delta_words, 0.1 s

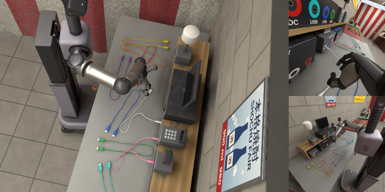R 151 1700 817, 45 89 -11, -24 0 -97, 15, tips 14 20 91, 14 58 92, 5 37 62, -8 33 55. Base. Camera 1816, 6 91 42, 100 -7 0

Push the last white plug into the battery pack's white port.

R left 1 down 12 away 7 ccw 13 open 1t500500500i500500500m500500499r500500500 B500500500
